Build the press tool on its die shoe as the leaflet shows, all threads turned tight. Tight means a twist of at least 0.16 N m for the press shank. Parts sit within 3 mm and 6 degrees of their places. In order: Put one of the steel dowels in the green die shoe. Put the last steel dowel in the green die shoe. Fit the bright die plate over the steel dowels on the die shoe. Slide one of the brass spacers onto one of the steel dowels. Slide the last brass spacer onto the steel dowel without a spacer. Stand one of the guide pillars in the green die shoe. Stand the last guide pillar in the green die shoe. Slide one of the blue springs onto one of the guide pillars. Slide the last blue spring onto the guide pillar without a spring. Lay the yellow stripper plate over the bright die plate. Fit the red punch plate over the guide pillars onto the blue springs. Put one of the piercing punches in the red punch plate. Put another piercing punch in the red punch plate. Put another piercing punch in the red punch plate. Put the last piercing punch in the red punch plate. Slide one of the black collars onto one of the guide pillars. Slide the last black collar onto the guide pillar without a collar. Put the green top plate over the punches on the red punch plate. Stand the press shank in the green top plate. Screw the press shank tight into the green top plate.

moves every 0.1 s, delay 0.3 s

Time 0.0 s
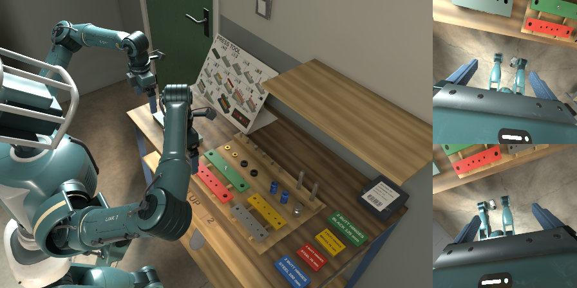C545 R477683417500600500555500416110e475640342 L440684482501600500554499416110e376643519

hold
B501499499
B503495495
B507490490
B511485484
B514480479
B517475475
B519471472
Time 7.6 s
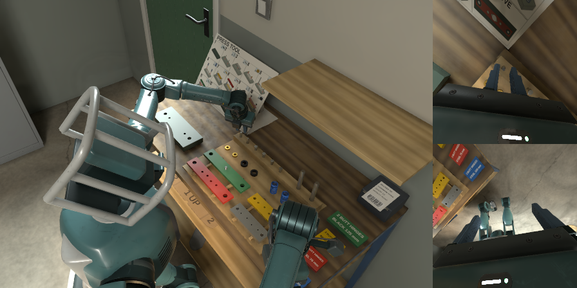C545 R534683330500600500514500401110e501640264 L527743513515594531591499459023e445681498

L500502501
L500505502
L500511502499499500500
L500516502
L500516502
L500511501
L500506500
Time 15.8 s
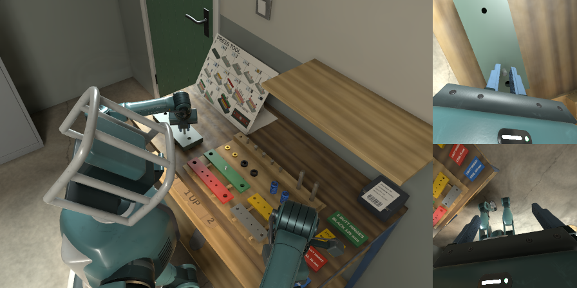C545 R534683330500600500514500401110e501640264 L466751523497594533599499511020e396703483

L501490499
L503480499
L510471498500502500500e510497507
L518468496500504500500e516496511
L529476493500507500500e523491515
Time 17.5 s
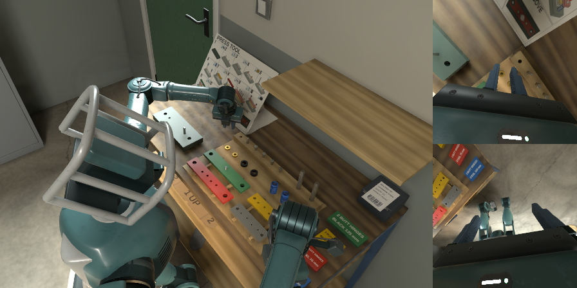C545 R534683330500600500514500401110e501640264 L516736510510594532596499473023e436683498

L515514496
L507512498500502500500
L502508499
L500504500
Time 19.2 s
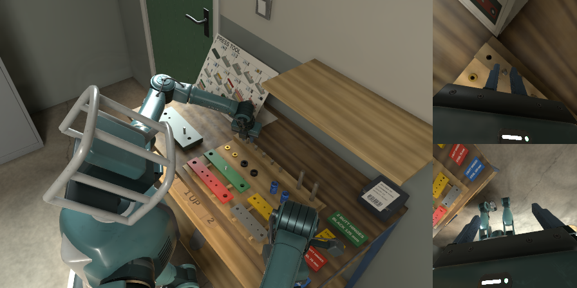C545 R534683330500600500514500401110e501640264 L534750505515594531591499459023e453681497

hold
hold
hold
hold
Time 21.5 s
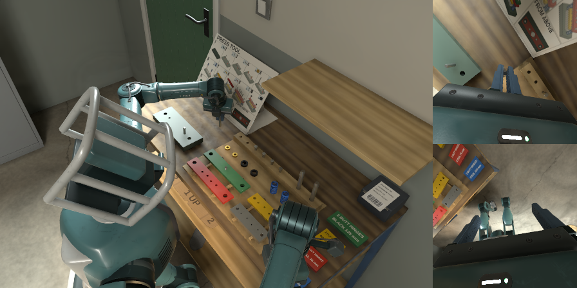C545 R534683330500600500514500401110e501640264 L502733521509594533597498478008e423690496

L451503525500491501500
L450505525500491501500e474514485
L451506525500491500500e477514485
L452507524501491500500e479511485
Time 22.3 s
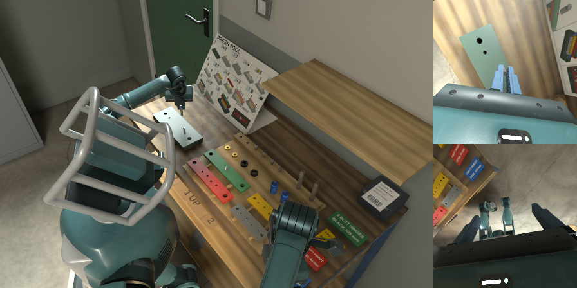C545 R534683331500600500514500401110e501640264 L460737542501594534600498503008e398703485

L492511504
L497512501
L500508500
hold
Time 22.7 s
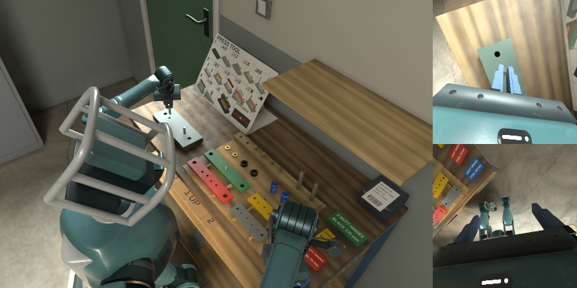C545 R534683330500600500514500401110e501640264 L448741548498594534599499510008e394705481

hold
hold
L501501499
L501502499
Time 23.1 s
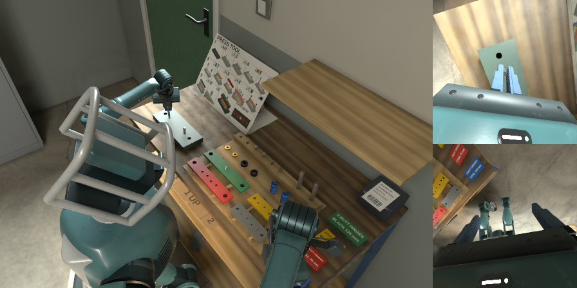C545 R534683330500600500514500401110e501640264 L448744548497594534599499510008e393705481

L500504499
L500506500
L500508500e500505498
L499510500
L499513500499500500500
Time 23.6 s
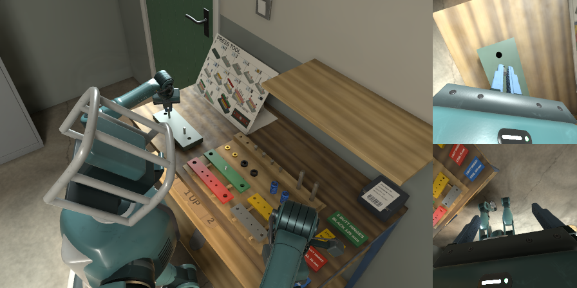C545 R534683330500600500514500401110e501640264 L448745548497594534599499510008e393705480

L498516499
L498520499498500501500
L498521499
L498518499
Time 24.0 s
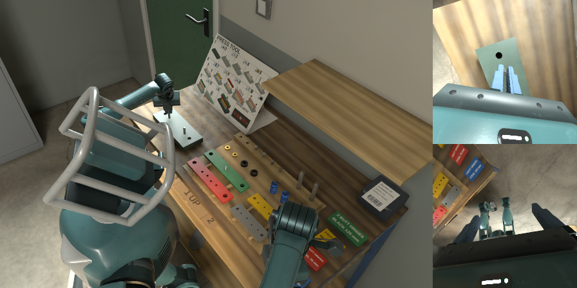C545 R534683330500600500514500401110e501640264 L448749548498594534599499510008e393706480

L498518499e501506499
L497519499
hold
hold
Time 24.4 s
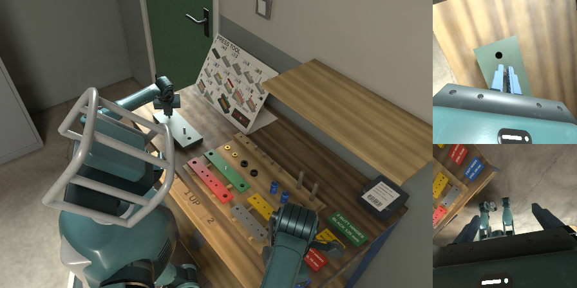C545 R534683330500600500514500401110e501640264 L448751548497594535599499510009e393706480

L498513499
L499508499497499500500
L500504499498499500500
L500501499499500500500
L500499499
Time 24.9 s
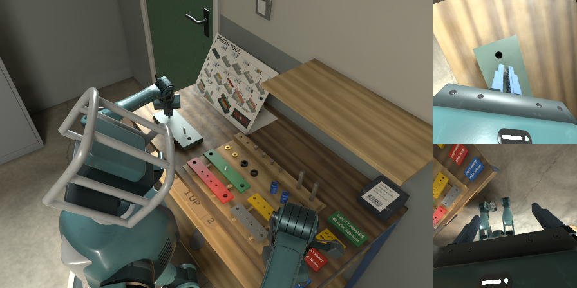C545 R534683330500600500514500401110e501640264 L448752548497594535599499510008e393707480

L500497499
hold
hold
L500499499500500500500
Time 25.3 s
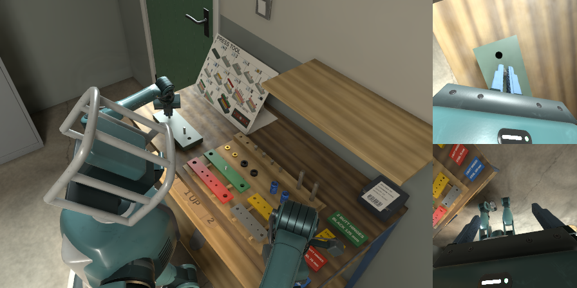C545 R534683331500600500514500401110e501640264 L448752548497594535599499511008e393706480

hold
hold
hold
L500500500
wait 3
L500500500500500500512
L500499499
L500498499
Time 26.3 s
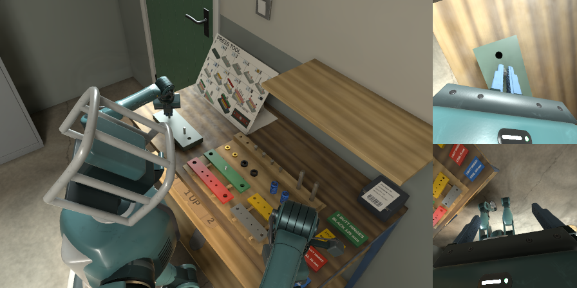C545 R534683330500600500514500401110e501640264 L448752548497594534599499511008e393706480

L500498499
hold
hold
hold
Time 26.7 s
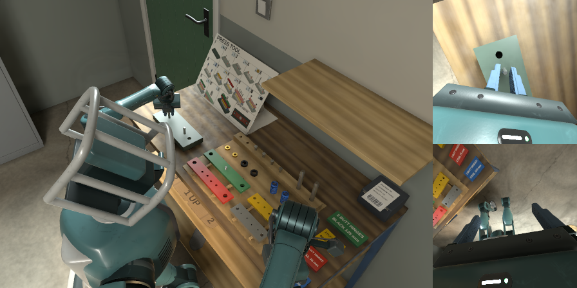C545 R534683330500600500514500401110e501640264 L448751548497594534599499511020e393706480

L501496499
L502490498
L505485491499499500500
L510481483498498499540e501499501
L516483473498497499500e502501501
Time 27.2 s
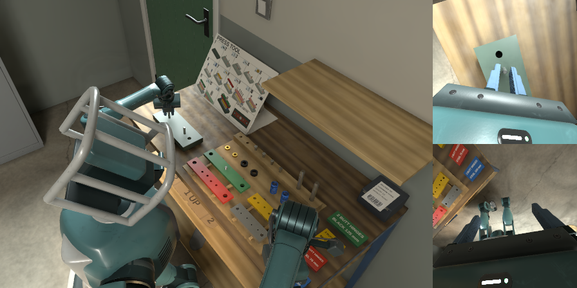C545 R534683331500600500514500401110e501640264 L448750548497594534599499511020e393706480

L521490464497496499500e503501502
L525496457497495499500e505502503
L527499453497495499500e504494505
L528500452497495499500e506488508
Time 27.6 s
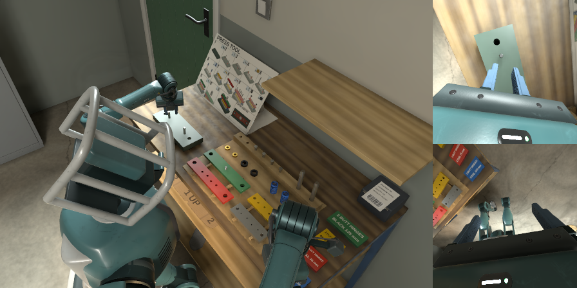C545 R534683331500600500514500401110e501640264 L453743539497595532599498514035e393705480

L528501451496495499500e509484511
L528501452496495498500e513485512
L528501451496494499500e517489514
L528501451496494499500e523493515
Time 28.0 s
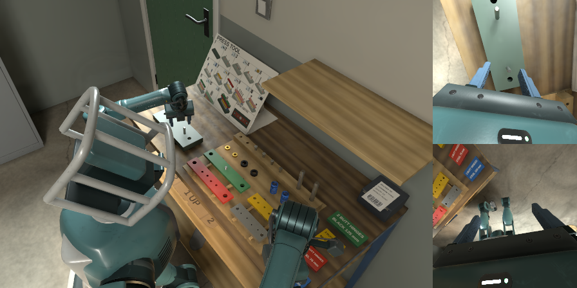C545 R534683330500600500514500401110e501640264 L464742519496596528598498521060e395703482

L528500452496495498500
L528500452496495498500
L528501452496495499500
L529501452496495499500
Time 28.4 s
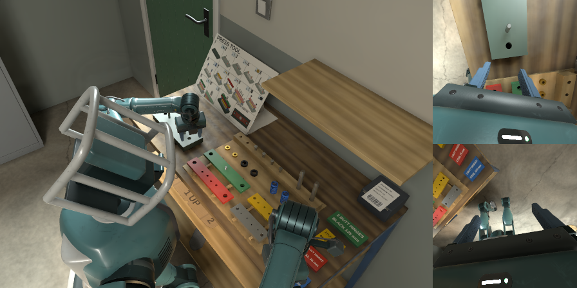C545 R534683331500600500514500401110e501640264 L476743499496597523596497529060e402698488

L529500452496494498500
L528500452496494498500
L528500452496495498500
L528500452496495498500
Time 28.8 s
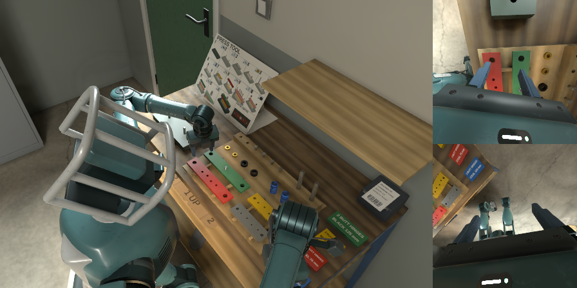C545 R534683331500600500514500401110e501640264 L488743478496598518593497536060e418692495

L528500452496495498500
L529500452496494498500e559479491
L529500452496494498500e559479485
L529500452496495498500e556482481
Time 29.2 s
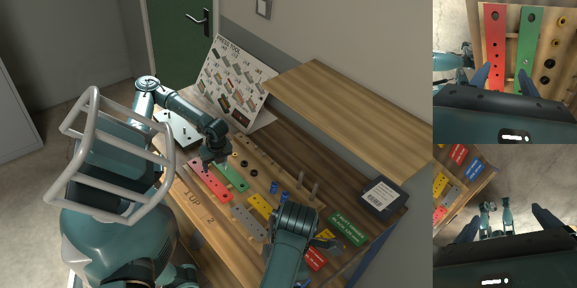C545 R534683331500600500514500401110e501640264 L500743458497599512590497543060e440683498

L529500452496495499500
L529500453496495498500
L529500453496495498500
L526503456497495498500
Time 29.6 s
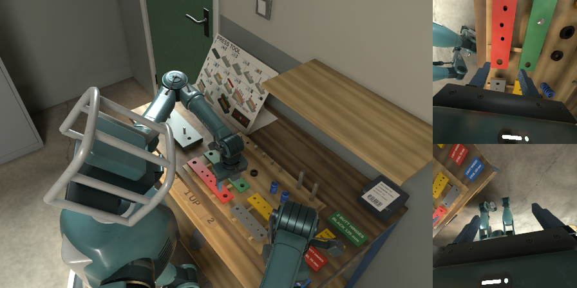C545 R534683330500600500514500401110e501640264 L512743437498600507587498550060e465675493

L523507461497496498500
L518512470497497499500e526502478
L512517480498498499500
L507517490
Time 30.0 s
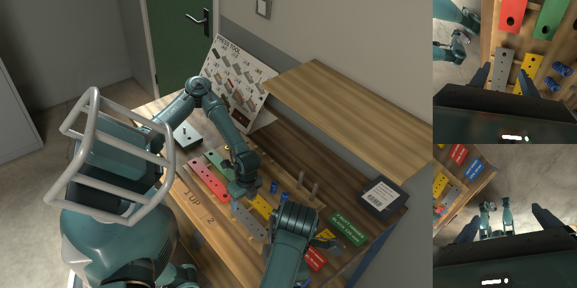C545 R534683330500600500514500401110e501640264 L523744418500600502583499556060e485672482

L503514496
L501509499
hold
L500501501
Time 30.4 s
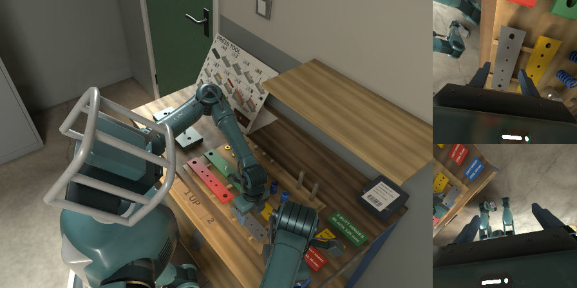C545 R534683330500600500514500401110e501640264 L528750410501600500581499558060e494674474

hold
hold
L500501500500499500500
L500503500
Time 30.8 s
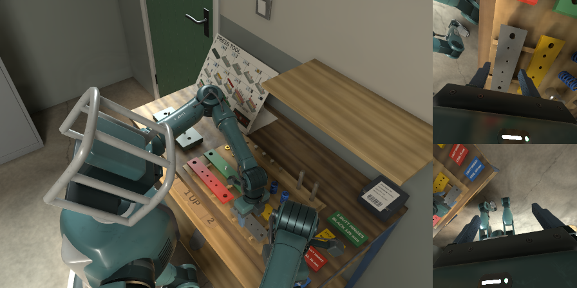C545 R534683330500600500514500401110e501640264 L528752411501600500581499558060e494675474

L500507500
L500512500499500500500
L500513500
L500511501
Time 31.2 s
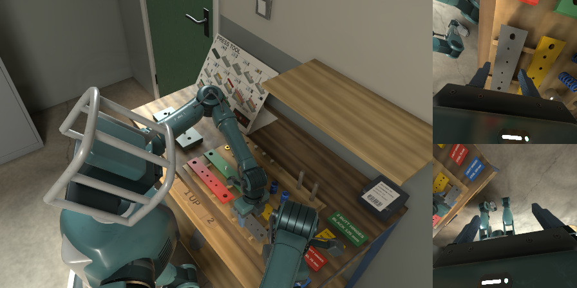C545 R534683330500600500514500401110e501640264 L528753411501600500581499559060e494676474

L500506500
hold
hold
L499500500500500500475
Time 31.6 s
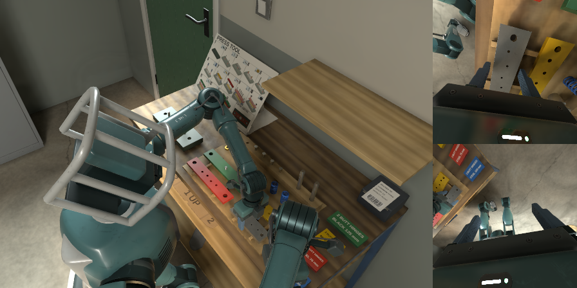C545 R534683331500600500514500401110e501640264 L528757411501600499581500559060e495678474

hold
L500500501
hold
hold
hold
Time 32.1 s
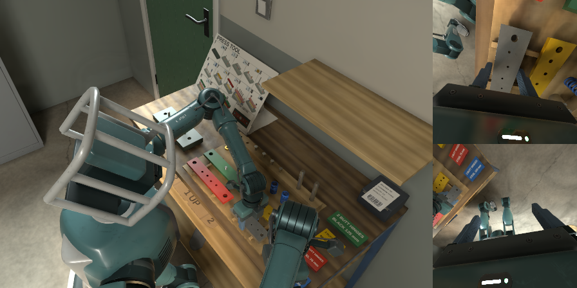C545 R534683330500600500514500401110e501640264 L528758411501600499581500559049e495679474

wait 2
L500490501
L499479503
L496466507
L491459515
L485468526
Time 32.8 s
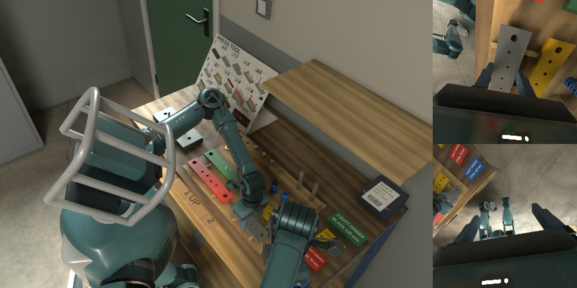C545 R534683330500600500514500401110e501640264 L528757411500600500581500559048e494678474

L480482535e463494527
L475493542e455502530
L474496546e449507529
L472498547e444510526
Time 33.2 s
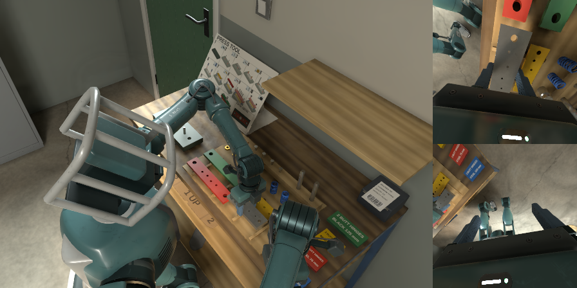C545 R534683330500600500514500401110e501640264 L524743417501600499581499559048e486673481

L472498547
L472498547
L473498548
L473498548
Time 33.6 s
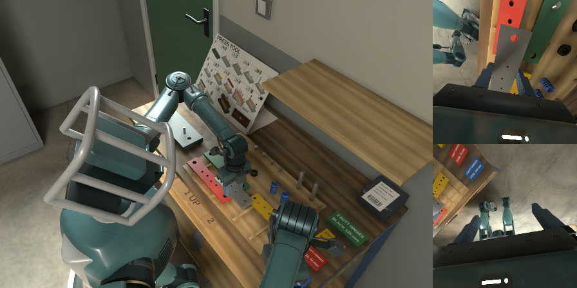C545 R534683331500600500514500401110e501640264 L514742436501600499581500559048e465675493

L473497548
L473497548
L473498548
L473498548e454519488
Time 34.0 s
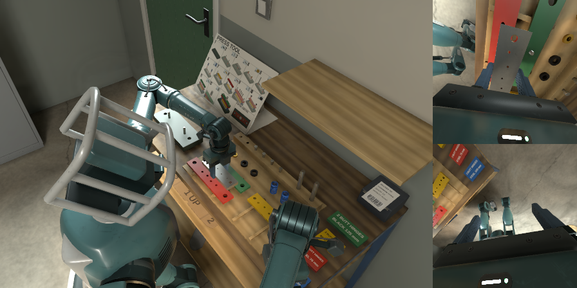C545 R534683331500600500514500401110e501640264 L502742456501600499581500559048e438684498

L473498549e460519486
L473497548500500500500e467515486
L473498549e471513486
L473498548e478509488
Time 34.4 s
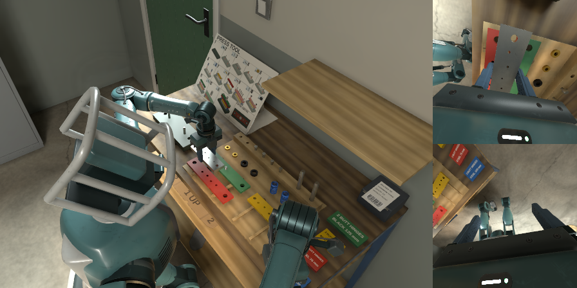C545 R534683331500600500514500401110e501640264 L490742476501600499581499559048e416692495

L473497549e481507489
L472497549e485505491
L474496549e490502494
L473497548e495500497
